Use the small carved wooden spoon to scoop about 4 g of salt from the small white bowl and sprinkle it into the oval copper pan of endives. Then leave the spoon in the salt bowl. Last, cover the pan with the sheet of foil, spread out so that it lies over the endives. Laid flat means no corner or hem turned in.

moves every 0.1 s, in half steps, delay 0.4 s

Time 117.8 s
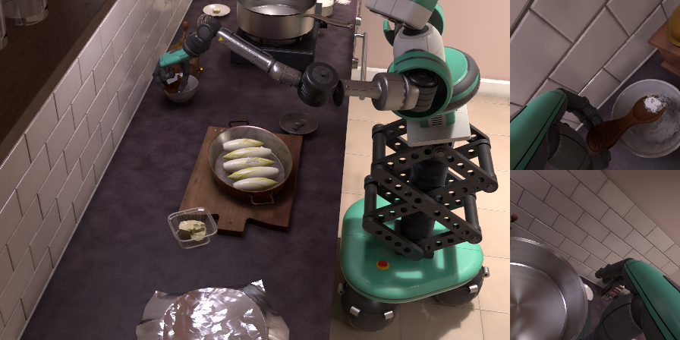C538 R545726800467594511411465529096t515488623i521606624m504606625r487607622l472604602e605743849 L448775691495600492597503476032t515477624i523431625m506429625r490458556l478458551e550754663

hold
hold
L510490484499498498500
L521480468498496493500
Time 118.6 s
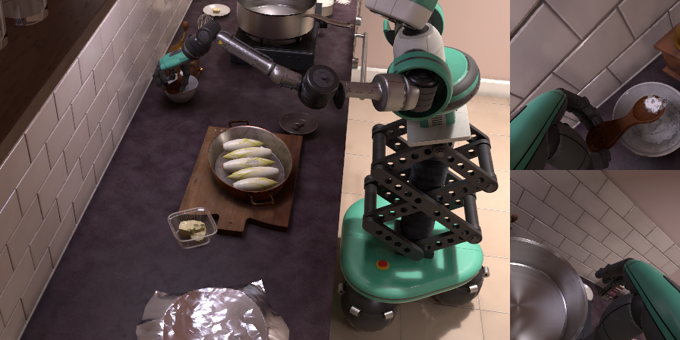C538 R545726800467594511411466529096t515488623i521606624m504606625r487607622l472604602e605743849 L450774689497600496598502478032t515477624i523431625m506429625r490458556l478458551e551754660

L541492420497498495500t500488497e526506432
L542496418496500499500t500489498i500504499e531506425
L542498416496500499500
L540500417496500499500
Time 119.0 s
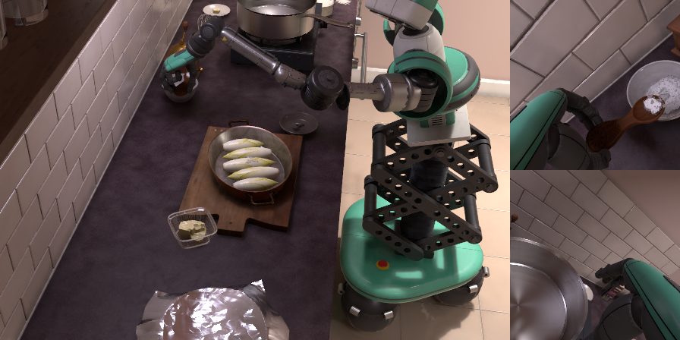C538 R545726800467594511411465529096t515488623i521606624m504606625r487607622l472604602e605743849 L457768676505600493598494483032t515477624i523431625m506429625r490458556l478458551e553752652

L539498419
L540498417496500499500
L542498416496500499500
L542500418496500499500
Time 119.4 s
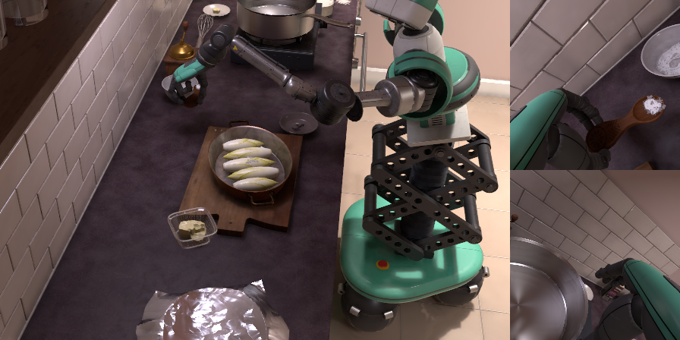C538 R545726800467594511411465529096t515488623i521606624m504606625r487607622l472604602e605743849 L466768658506599491598492483032t515477624i524431625m506429625r490457556l478458551e561754637

L540500417496500501500
L539498419
L540498417496500499500
L540498417496500499500
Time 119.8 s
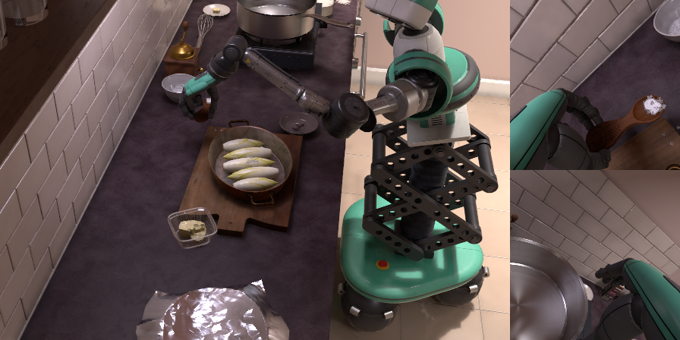C538 R545726800467594511411465529096t515488623i521606624m504606625r487607622l472604602e605743849 L475768639506599488598492484032t515477624i524431625m506429625r490457556l478458551e569757627

L540498417496500499500e540498471
L542498418
L542498418496500501500
L540500417
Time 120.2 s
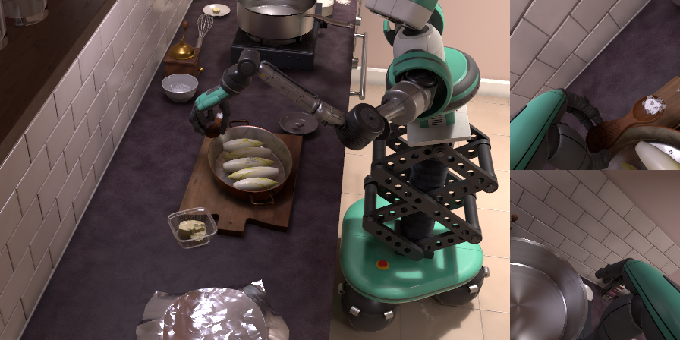C538 R545726800467594511411465529096t515488623i521606624m504606625r487607622l472604602e605743849 L482767623506599485598492484032t515477624i524431625m506429625r490457556l478458551e577758619

L540498417496500501500
L539498419494500500500
L537494429489498501500
L533488442483498504500
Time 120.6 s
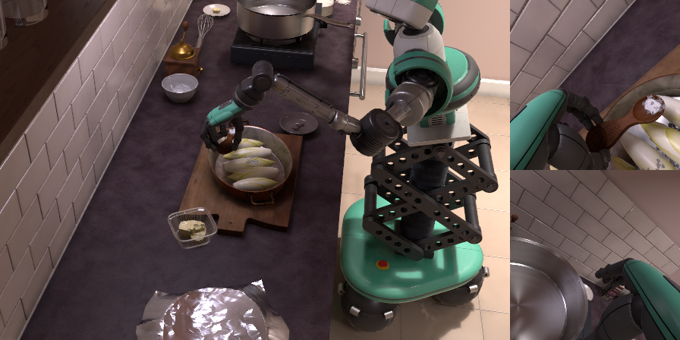C538 R545726800467594511411465529096t515488623i521606624m504606625r487607622l472604602e605743849 L492767604505598482598492484032t515477624i524431625m506429625r490457556l478458551e585758614

L522482469472500505500
L514480495465500508500
L508478510463500509500t501488498i499505500
L505476512463500509500
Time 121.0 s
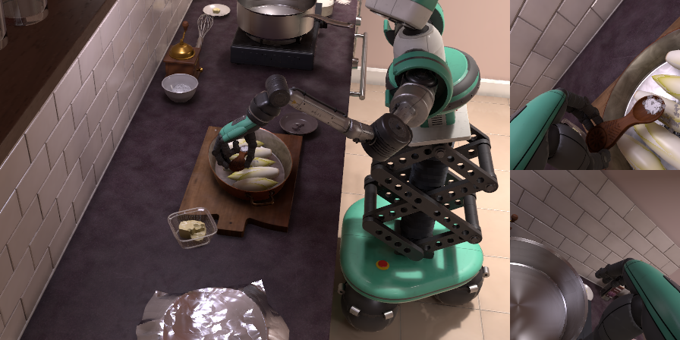C538 R545726799467594511411465529096t515488623i521606624m504606625r487607622l472604602e605743849 L499767590505597477599492485032t515477624i524431625m506429625r490457556l478458551e591759610

L505478512463502507500t501486497i499506499
L505480512463502507500t501484496i499507498m500508498
L506482508467500508500m500509498
L508482502471500507500
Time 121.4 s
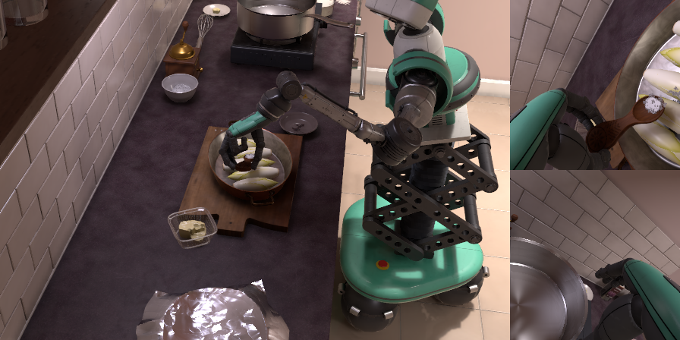C538 R545726800467594511411465529096t515488623i521606624m504606625r487607622l472604602e605743849 L501762587499589454599494487032t515477624i524431625m506429625r490457556l478458551e597760608

L509484498476500506500t501487497i499506499m500508498
L507486496478500505500t500489498i500504499m501506498
L507488496480500505500
L507490498483500504500i500505499
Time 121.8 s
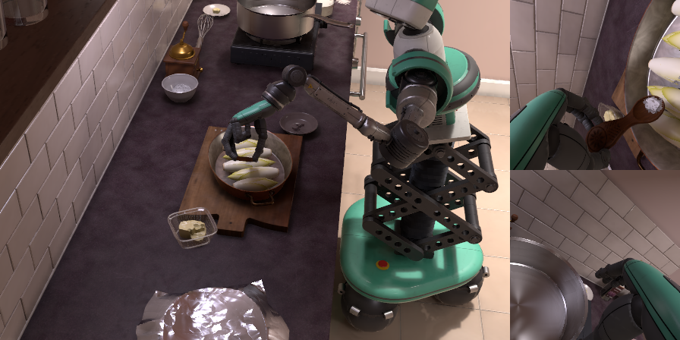C538 R545726800467594511411465529096t515488623i521606624m504606625r487607622l472604602e605743849 L502757588494574433599497488032t515477624i523431625m506429625r490457556l478458551e601760607

L505492497487500503500
L503494497491500502500
L502498499
hold
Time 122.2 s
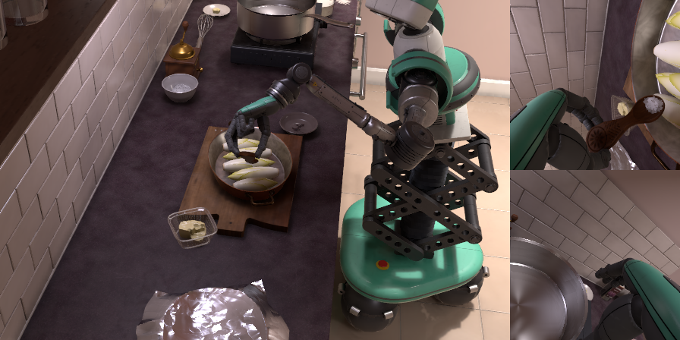C538 R545726800467594511411465529096t515488623i521606624m504606625r487607622l472604602e605743849 L504754587491562422599498488032t515477624i524431625m507429625r490457556l478458551e604761606

hold
hold
hold
hold
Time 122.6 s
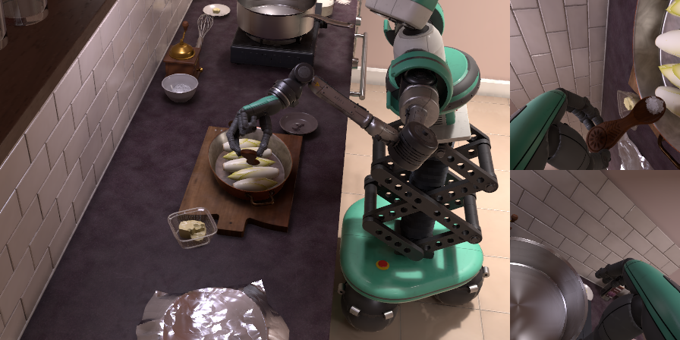C538 R545726800467594511411465529096t515488623i521606624m504606625r487607622l472604602e605743849 L504753586491558419599499488032t515477624i524431625m507429625r490457556l478458551e605761606

L500498502498500501500
L500498506496500501500
L502498509494500500500
L501496511494500500500
L501496511493500502500
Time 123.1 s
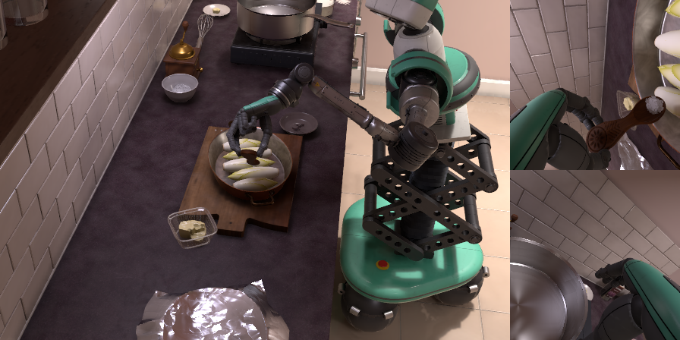C538 R545726800467594511411465529096t515488623i521606624m504606625r487607622l472604602e605743849 L504753587491557419599499488032t515477624i524431625m507429625r490457556l478458551e605761606

L499496512493500502500
L499496510493500502500
L501496513496500501500
L501496511494500500500t502489498m499507498
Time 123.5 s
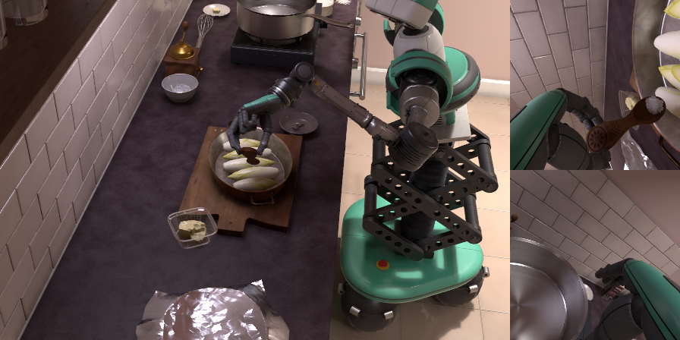C538 R545726800467594511411465529096t515488623i521606624m504606625r487607622l472604602e605743849 L504752588490554417599499488032t515477624i524431625m507429625r490457556l478458551e605761606

L501496511494500500500
L499498510496500501500
L500498508498500501500
L499500504498500501500
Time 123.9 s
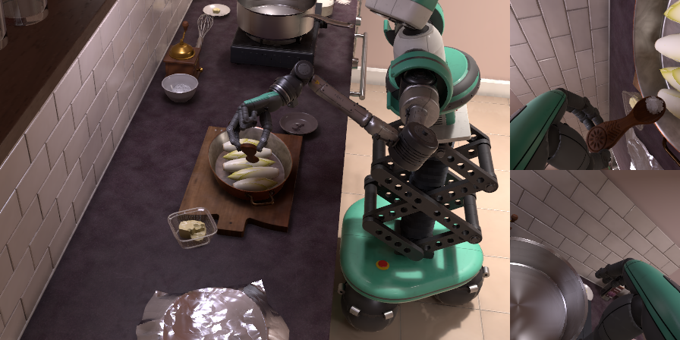C538 R545726800467594511411465529096t515488623i521606624m504606625r487607622l472604602e605743849 L504751591490550414599500488032t515477624i524431625m507429625r490457556l478458551e605761606

L500500500
hold
Lt499488498m500506498
L502498500
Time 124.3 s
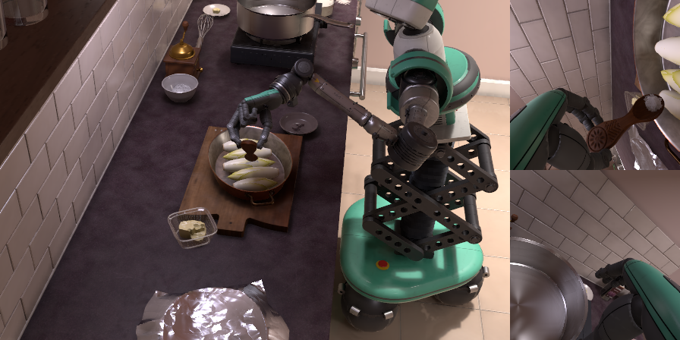C538 R545726800467594511411465529096t515488623i521606624m504606625r487607622l472604602e605743849 L504751592489548413599500488032t516478624i524431625m506430625r490457556l478458551e605761606

L502498500498500501500
L504496501494500500500
L504496499489500501500
L506496500487500503500
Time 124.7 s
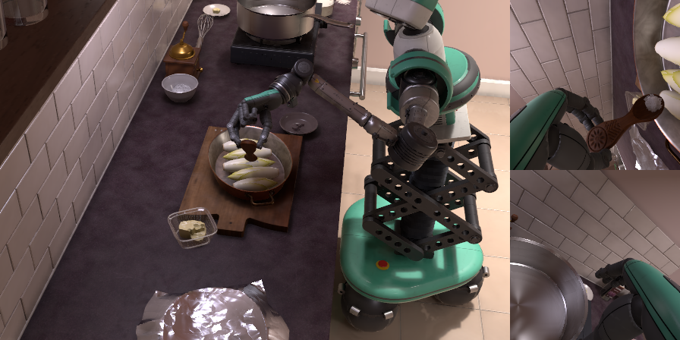C538 R545726800467594511411465529096t515488623i521606624m504606625r487607622l472604602e605743849 L504751592489547412599501488032t516478624i524431625m506429625r490457556l478458551e605761606

L504496499489500503500
L504496501493500502500
hold
hold
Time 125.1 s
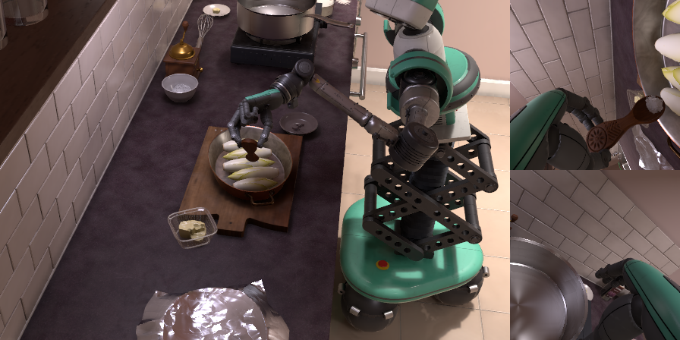C538 R545726800467594511411465529096t515488623i521606624m504606625r487607622l472604602e605743849 L505750592489542410599501488032t515477624i524431625m506429625r490457556l478458551e607761605

hold
hold
hold
hold
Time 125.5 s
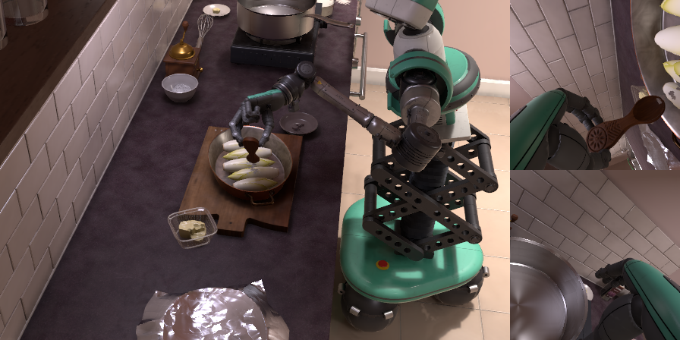C538 R545726800467594511411465529096t515488623i521606624m504606625r487607622l472604602e605743849 L505750592488538408599502488032t515477624i524431625m506429625r490457556l478458551e607761605

hold
hold
hold
L487492519506502500500
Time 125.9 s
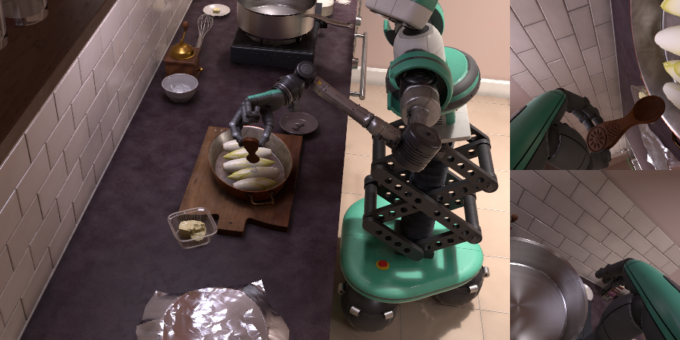C538 R545726800467594511411465529096t515488623i521606624m504606625r487607622l472604602e605743849 L505750592488538408599502488032t515477624i524431625m506429625r490457556l478458551e607761605

L471484542513504499500
L455478565519506499500
L446474575521508497500e419490525
L443480585519508497500e419486533
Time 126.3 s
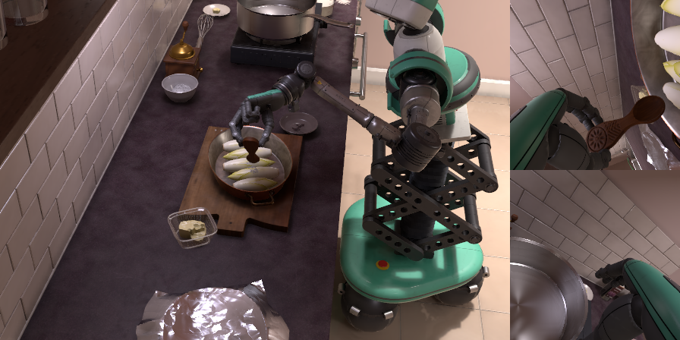C538 R546726799467594511411465529096t515488623i521606624m504606625r487607622l472604602e605743849 L504749593488539409599502488032t515477624i524431625m506429625r490457556l478458551e606761605

L445484587515506500500e425486537
L446496589510506501500
L446502589508506502500
L448506592506506501500
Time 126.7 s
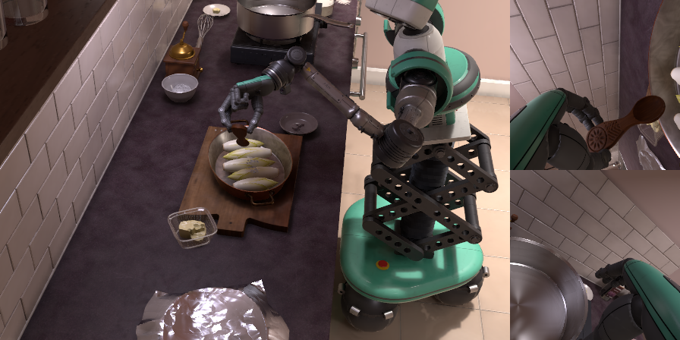C538 R545726800467594511411465529096t515488623i521606624m504606625r487607622l472604602e605743849 L495746606485551415599502484032t515477624i524431625m506429625r490457556l478458551e590759611

L448506592504504501500
L448506592504504501500
L448506592506504501500
L448506590506506501500
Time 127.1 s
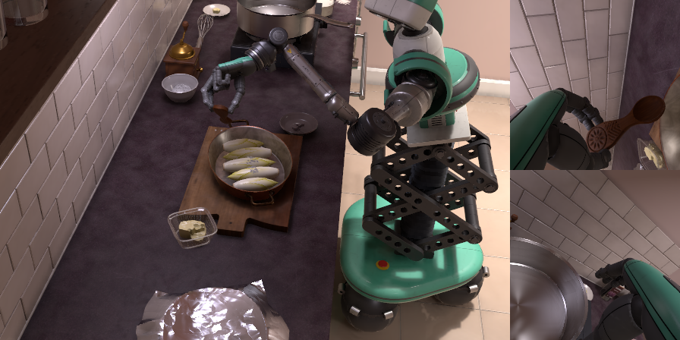C538 R545726800467594511411465529096t515488623i521606624m504606625r487607622l472604602e605743849 L483746625481557420598504480032t515477624i524431625m506429625r490457556l478458551e576758620

L448506590506506501500e453486564
L448506590504506501500
L448504592504504501500t501488497i499505499
L448506592504504501500t501486497i499506499m500507498
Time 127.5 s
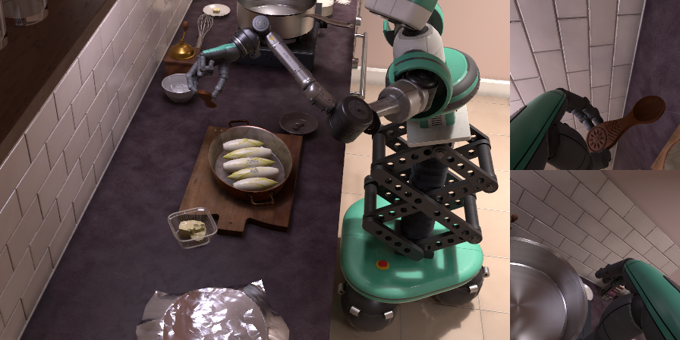C538 R545726800467594511411465529096t515488623i521606624m504606625r487607622l472604602e605743849 L472747645479560423597505477032t515477624i524431625m506429625r490457556l478458551e563756633

L448506592505506503500t501484496i499507498m500508497
L446506591505506503500t501483496m500509497
L448508590506506501500
L456518582
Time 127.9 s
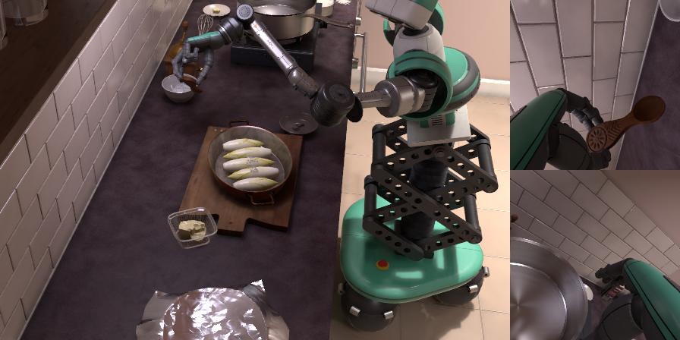C538 R545726800467594511411465529096t515488623i521606624m504606625r487607622l472604602e605743849 L461749664477563426597505474032t515477624i524431625m506429625r490457556l478458551e554754649

L464530569502502500500
L477544548500500498500
L490554531500498498500
L500560516499496498500t501486497i499505499m500507498
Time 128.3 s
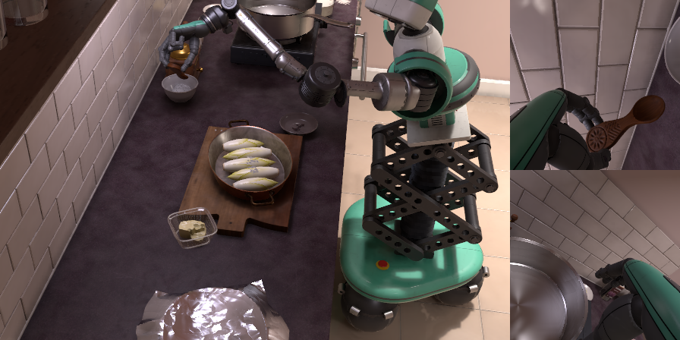C538 R545726800467594511411465529096t515488623i521606624m504606625r487607622l472604602e605743849 L450751683474565429596507471032t515477624i524431625m506429625r490457556l478458551e550751668

L503558513499496496500t501489497i499504499m500506498e499520504
L504548509501496496500e497512503
L502538507503496497500
L503530505503498495500
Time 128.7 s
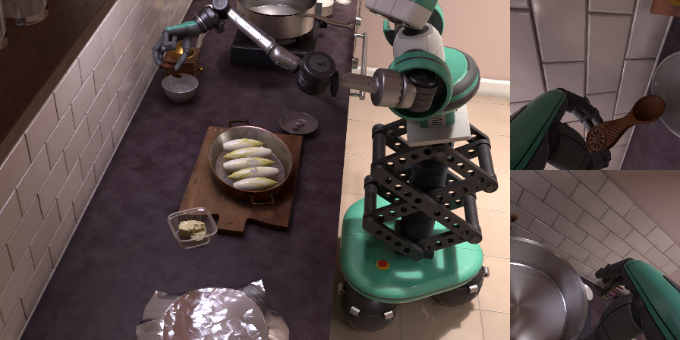C538 R545726800467594511411465529096t515488623i521606624m504606625r487607622l472604602e605743849 L446761693476566429596505473032t515477624i524431625m506429625r490457556l478458551e549755677

L501520502505498495500
L501516502505498495500
L501516502505498497500
L501512502503498497500
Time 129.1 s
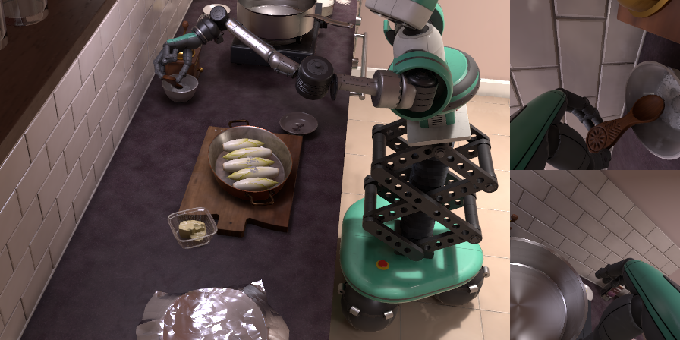C538 R545726800467594511411465529096t515488623i521606624m504606625r487607622l472604602e605743849 L447771695480567428597503475032t516477624i523431625m507429625r490457556l478458551e548757678

L501508502
hold
hold
hold
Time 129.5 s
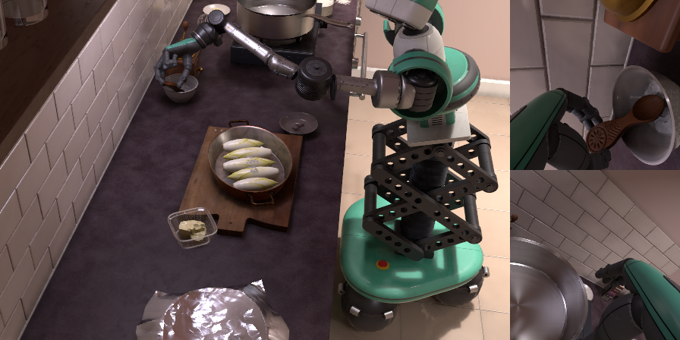C538 R545726800467594511411465529096t515488623i521606624m504606625r487607622l472604602e605743849 L447775695483570430597500477032t516477624i523431625m507429625r490457556l478458551e548758679

hold
hold
hold
hold
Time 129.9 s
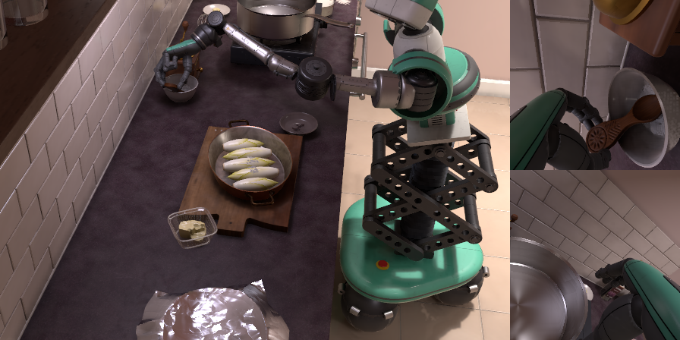C538 R545726800467594511411465529096t515488623i521606624m504606625r487607622l472604602e605743849 L447776696484570430597500477032t516477624i523431625m507429625r490457556l478458551e548758679

hold
hold
hold
hold
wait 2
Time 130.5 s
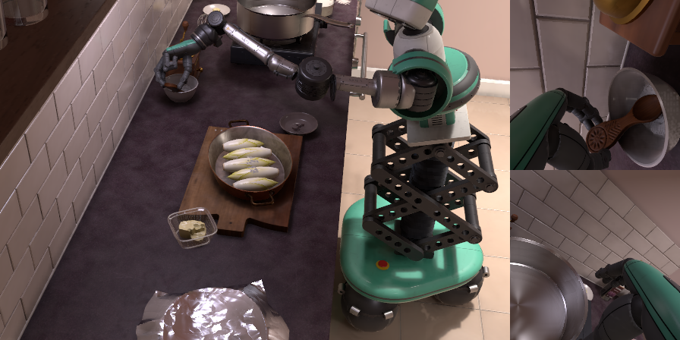C538 R545726800467594511411465529096t515488623i521606624m504606625r487607622l472604602e605743849 L447775696484570430597500477032t516477624i523431625m507429625r490457556l478458551e548758679

hold
L500500500t500494499i500502500m500503499
Lt500499500i500501500m500501500
Lt500501500i500499500m500499500
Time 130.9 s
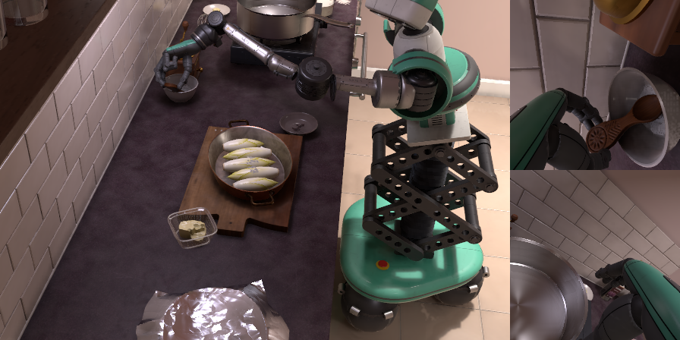C538 R545726800467594511411465529096t515488623i521606624m504606625r487607622l472604602e605743849 L447775696484570430597500477032t516477624i523431625m507429625r490457556l478458551e548758679

Lt500502500i500498500m500499500
Lt500502500i500497500m500498500
Lt500502500i500497500m500497500
Lt500508500i500492500m500492500r500501502l500501501
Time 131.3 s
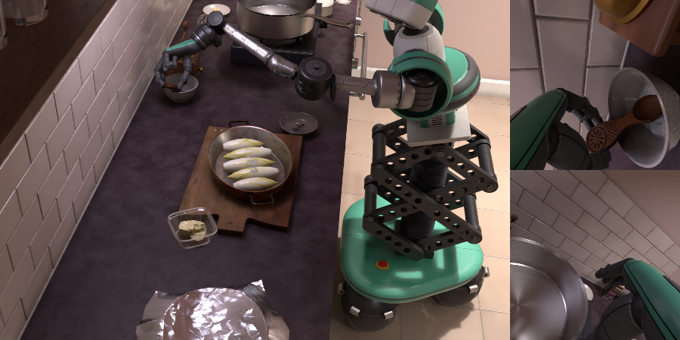C538 R545726800467594511411465529096t515488623i521606624m504606625r487607622l472604602e605743849 L447776696484570430597500477034t516479624i524430625m507428625r490457556l478458551e548758679

Li500492500m500492500r500502506l501502505
Li500493500r500501505l500501504
Lr500501503l501502504
Lr500502504l501502503
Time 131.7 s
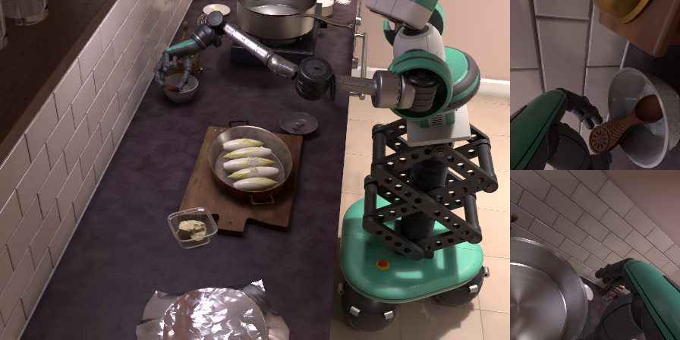C538 R545726800467594511411465529096t515488623i521606624m504606625r487607622l472604602e605743849 L447776696484570430597500477042t515482624i524426625m507424625r490457556l478458551e548758679

Ll501501503
hold
Lr500500502
Ll500500502
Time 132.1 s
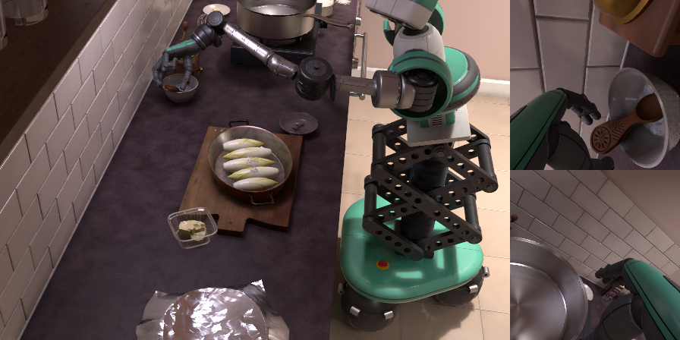C538 R545726800467594511411465529096t515488623i521606624m504606625r487607622l472604602e605743849 L447776696484570430597500477053t515487624i524419625m507419625r490459561l478461556e548758679

Lr500499501
Lr500499501
hold
hold
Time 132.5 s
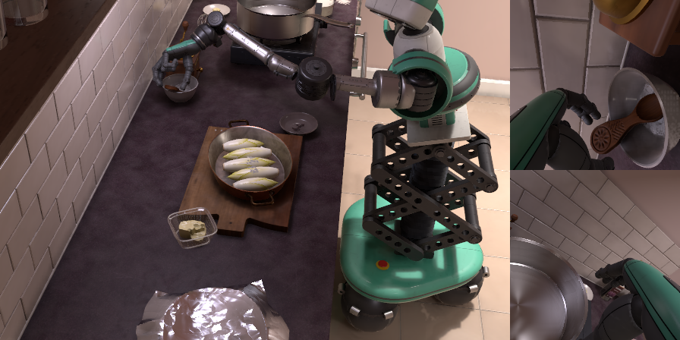C538 R545726800467594511411465529096t515488623i521606624m504606625r487607622l472604602e605743849 L447776696484570430597500477054t515488624i524419625m507419625r490461565l479461558e548758679

hold
hold
hold
hold
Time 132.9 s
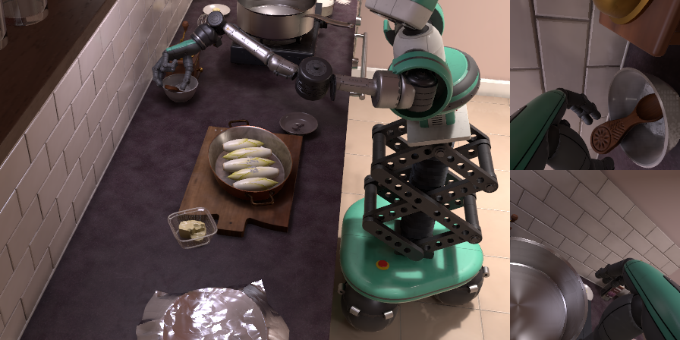C538 R545726800467594511411465529096t515488623i521606624m504606625r487607622l472604602e605743849 L447776696484570430597500477054t515488624i524419625m507419625r490460566l478461560e548758679

hold
hold
L502498500
L503490505501500502500
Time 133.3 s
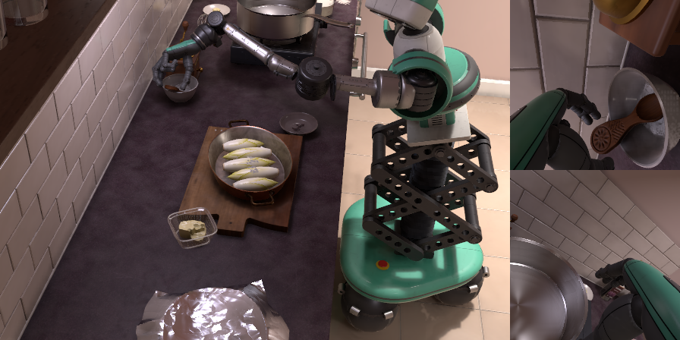C538 R545726800467594511411465529096t515488623i521606624m504606625r487607622l472604602e605743849 L447776696484570430597500477054t515488624i524419625m507419625r490460566l478461560e548758679

L504478509504500507500
L509464515507500512500
L515454514511500513500
L522450495520498511500
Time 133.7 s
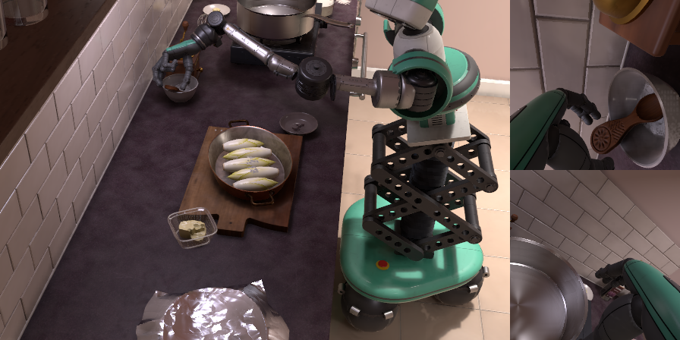C538 R545726800467594511411465529096t515488623i521606624m504606625r487607622l472604602e605743849 L447775696484570431597500477054t515488624i524419625m507419625r490460566l478461560e548758679

L530452471531498508500
L535458451538498504500
L537462445539498502500
L537462445539498502500
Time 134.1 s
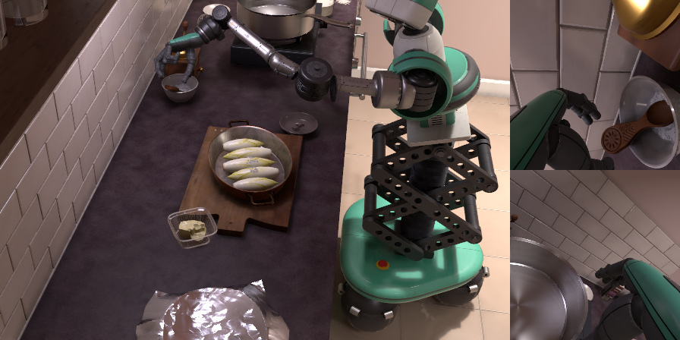C538 R545726800467594511411465529096t515488623i521606624m504606625r487607622l472604602e605743849 L449768699478573435597509477054t515488624i524419625m507419625r490460566l478461560e548757673

L537464445537500501500e523504425
L538464440537498501500
L540464434539496502500
L544468425538494504500
